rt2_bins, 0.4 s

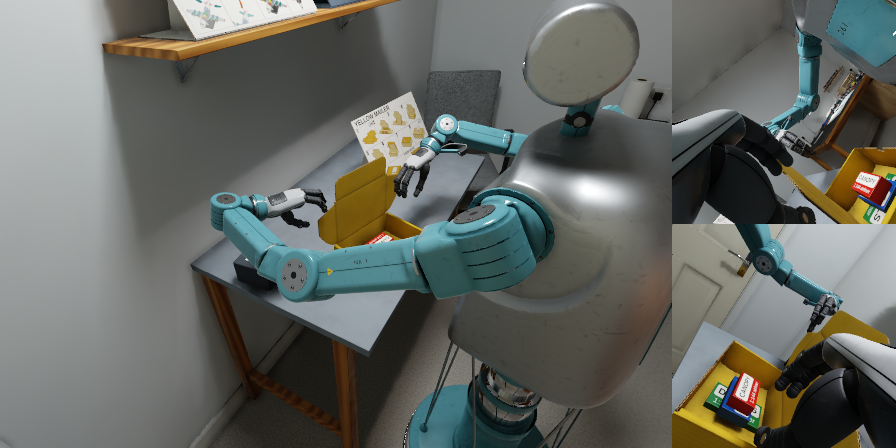R 446 -145 164, -8 36 -93, 15 92 35, 43, tips 16 20 124, 21 76 125, 4 80 125. L 518 169 212, -7 -65 -75, 35 69 -63, 46, tips 15 -17 124, 21 -77 125, 4 -78 125. Base. Camera -75 623 734, 60 -53 -60, -69 -72 -5

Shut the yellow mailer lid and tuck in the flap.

0 152 114 144 156 82 178 132 128 129 128 128 129 128 128 128 128 128 113 124 141 91 99 129 128 128 128 128 128 128 128 128 128 128 128 128
